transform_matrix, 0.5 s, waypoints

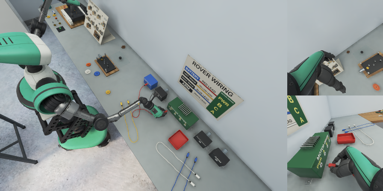R 644 -558 847, 69 -15 -70, -21 -98 0, 3, tips 16 33 125, 16 57 126, 7 44 65, -10 42 58, -21 41 53. L 476 359 1234, 0 0 -100, -100 0 0, 96, tips 15 12 123, 21 -106 124, 4 -106 125, -13 -107 122, -28 -104 102. Base. Camera 195 -823 1911, 32 39 -86, 80 -60 3
right matrix: 0.688 -0.208 0.695 0.644 -0.145 -0.978 -0.149 -0.558 0.711 0.002 -0.703 0.847; gripper: 0.003; thumb: 0.016 0.033 0.125; index: 0.016 0.057 0.126; middle: 0.007 0.044 0.065; ring: -0.010 0.042 0.058; little: -0.021 0.041 0.053
left matrix: 0.000 -1.000 -0.001 0.476 -1.000 0.000 -0.003 0.359 0.003 0.001 -1.000 1.234; gripper: 0.096; thumb: 0.015 0.012 0.123; index: 0.021 -0.106 0.124; middle: 0.004 -0.106 0.125; ring: -0.013 -0.107 0.122; little: -0.028 -0.104 0.102
base: 0.000 0.000 0.000

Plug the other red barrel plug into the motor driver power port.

right matrix: 0.701 -0.152 0.696 0.661 -0.108 -0.988 -0.107 -0.560 0.705 0.000 -0.710 0.849; gripper: 0.000; thumb: 0.016 0.040 0.123; index: 0.017 0.049 0.124
